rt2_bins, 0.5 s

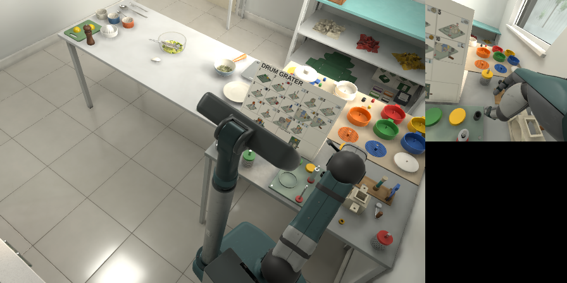R 691 174 1034, 7 33 -94, 98 -20 0, 20, tips 15 22 124, 15 71 125, 6 43 74. Base. Camera -336 -53 2150, 45 44 -78, 77 -64 7

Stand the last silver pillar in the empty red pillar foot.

0 211 81 94 128 128 107 202 128 128 128 128 128 128 128 128 128 128 128 128
